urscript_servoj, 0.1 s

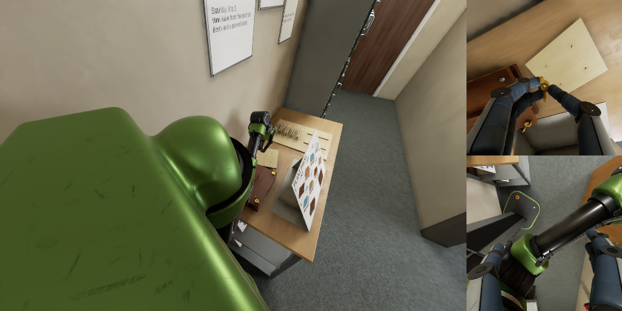R joints 23 83 133 -20 108 18, 235 -244 1355, 1 0 -100, 60 -80 1, 126, tips 0 -75 146, 12 74 147, -12 74 147. L joints 47 30 95 23 -93 148, 501 612 919, -5 0 -100, 99 12 -4, 6, tips 0 14 145, 12 -12 146, -12 -7 146. Torso joints 548. Base. Head 66 46. Camera 67 75 1555, 28 64 -72, 91 -41 0
servoj([0.3967, 1.4420, 2.3249, -0.3532, 1.8840, 0.3115]) # right
rq_move(0) # right
set_thumb([0.000, -0.075, 0.146]) # right
set_index([0.012, 0.074, 0.147]) # right
set_middle([-0.012, 0.074, 0.147]) # right
servoj([0.8178, 0.5233, 1.6497, 0.3985, -1.6317, 2.5833]) # left
rq_move(242) # left
set_thumb([0.000, 0.014, 0.145]) # left
set_index([0.012, -0.012, 0.146]) # left
set_middle([-0.012, -0.007, 0.146]) # left
set_torso([0.548])
set_base([0.000, 0.000, 0.0000])
set_head([1.1517, 0.8007])

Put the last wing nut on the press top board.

servoj([0.3975, 1.4411, 2.3249, -0.3538, 1.8846, 0.3099]) # right
servoj([0.8500, 0.3609, 1.8963, 0.2973, -1.6866, 2.7474]) # left
rq_move(255) # left
set_thumb([0.000, 0.007, 0.143]) # left
set_index([0.012, -0.005, 0.144]) # left
set_middle([-0.012, -0.003, 0.144]) # left
set_base([0.000, 0.000, -0.0001])
